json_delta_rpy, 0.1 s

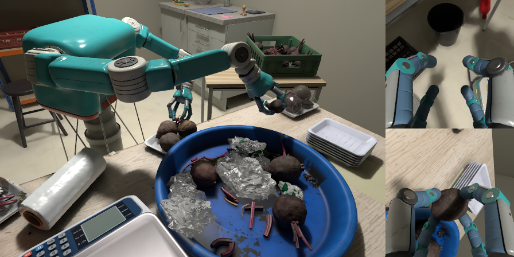R 769 -139 843, 65 18 -74, 68 -57 47, 37, tips 0 -24 123, 27 0 123, 0 26 123, -26 0 123. L 416 -46 684, -5 -74 -68, -74 -43 52, 50, tips 0 32 123, 32 0 123, 0 -32 123, -32 0 123. Camera 668 -835 1203, -19 80 -57, 97 23 0

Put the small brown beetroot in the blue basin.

{"right": {"position": {"x": -5.5, "y": -23.0, "z": 0.6}, "rotation": {"roll": -0.3, "pitch": 1.0, "yaw": -0.9}, "grip": 0.18}}
